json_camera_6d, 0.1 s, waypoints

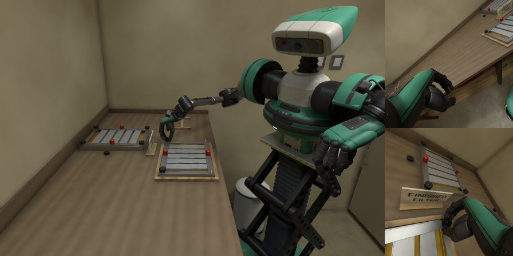R -128 50 1249, -3 93 37, -81 -24 54, 18, tips 14 29 124, 24 62 125, 6 64 125, -10 43 56, -22 42 51. L 311 94 552, -2 92 38, 100 0 5, 16, tips 15 -31 125, 23 -61 126, 7 -62 126, -10 -40 66, -21 -39 59. Base. Camera 573, 3 -93 -38
{"right": {"position": [-0.128, 0.050, 1.249], "rotation": [-0.589, 0.282, -0.757, -0.807, -0.242, 0.538], "gripper": 0.018, "thumb": [0.014, 0.029, 0.124], "index": [0.024, 0.062, 0.125], "middle": [0.006, 0.064, 0.125], "ring": [-0.010, 0.043, 0.056], "little": [-0.022, 0.042, 0.051]}, "left": {"position": [0.311, 0.094, 0.552], "rotation": [-0.044, -0.385, 0.922, 0.999, -0.003, 0.047], "gripper": 0.016, "thumb": [0.015, -0.031, 0.125], "index": [0.023, -0.061, 0.126], "middle": [0.007, -0.062, 0.126], "ring": [-0.010, -0.040, 0.066], "little": [-0.021, -0.039, 0.059]}, "base": [0.000, 0.000, 0.000]}

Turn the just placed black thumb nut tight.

{"right": {"position": [-0.129, 0.049, 1.250], "rotation": [-0.778, 0.209, -0.592, -0.627, -0.310, 0.715], "gripper": 0.004, "thumb": [0.017, 0.050, 0.117], "index": [0.022, 0.055, 0.123], "middle": [0.006, 0.053, 0.120], "ring": [-0.010, 0.043, 0.056], "little": [-0.021, 0.041, 0.052]}, "left": {"position": [0.311, 0.095, 0.551], "rotation": [-0.041, -0.383, 0.923, 0.999, -0.005, 0.042], "gripper": 0.016, "thumb": [0.015, -0.031, 0.125], "index": [0.023, -0.061, 0.125], "middle": [0.007, -0.061, 0.125], "ring": [-0.010, -0.040, 0.066], "little": [-0.021, -0.039, 0.058]}, "base": [0.000, 0.000, 0.000]}
